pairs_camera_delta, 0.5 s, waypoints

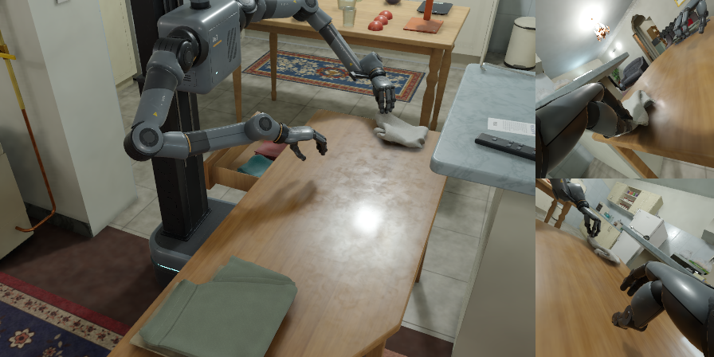R 141 -86 1644, 41 67 61, 87 -50 -4, 44, tips 17 17 124, 26 77 124, 6 77 125, -15 77 121. L 442 -264 1929, 11 99 8, -18 -6 98, 0, tips 15 -39 125, 24 -53 126, 6 -52 125, -13 -47 121. Base. Camera 1657, -1 -82 -57

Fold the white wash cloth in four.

R: position x=+0 y=+0 z=+0 grip=+1 thumb thumb_x=+0 thumb_y=+0 thumb_z=+0 index index_x=+0 index_y=+0 index_z=+0 middle middle_x=+0 middle_y=+0 middle_z=+0 ring ring_x=+0 ring_y=+0 ring_z=+0 | L: position x=-3 y=-4 z=-8 rotation rx=+0.8 ry=-0.8 rz=-0.3 thumb thumb_x=+7 thumb_y=-38 thumb_z=-19 index index_x=-2 index_y=+24 index_z=-11 middle middle_x=+0 middle_y=+12 middle_z=-6 ring ring_x=-1 ring_y=-1 ring_z=+0 | base forward=+0 left=+0 turn_left=+0.0
